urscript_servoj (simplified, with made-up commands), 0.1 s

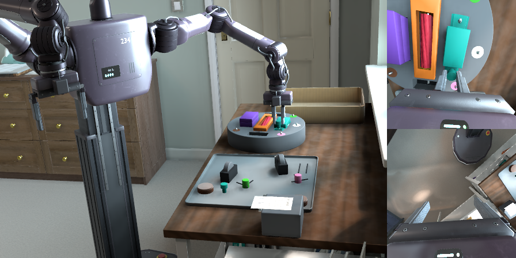R joints -9 134 22 118 -72 41 138, 399 -314 400, 0 0 -100, 0 100 0, 110. L joints 73 107 -102 89 -62 6 18, 233 633 107, 0 0 -100, 82 58 0, 22. Torso joints 757. Base. Camera 1628 -737 778, -78 53 -33, 58 81 -9
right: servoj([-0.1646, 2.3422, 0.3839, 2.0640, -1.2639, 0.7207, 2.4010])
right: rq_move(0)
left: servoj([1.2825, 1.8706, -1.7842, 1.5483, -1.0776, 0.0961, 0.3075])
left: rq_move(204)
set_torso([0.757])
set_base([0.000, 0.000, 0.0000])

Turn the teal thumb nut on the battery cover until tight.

right: servoj([-0.1639, 2.3416, 0.3830, 2.0636, -1.2643, 0.7208, 2.3998])
left: servoj([1.2003, 1.8654, -1.7314, 1.5554, -1.0527, 0.1158, -0.1183])
left: rq_move(255)
set_base([0.000, 0.000, -0.0003])
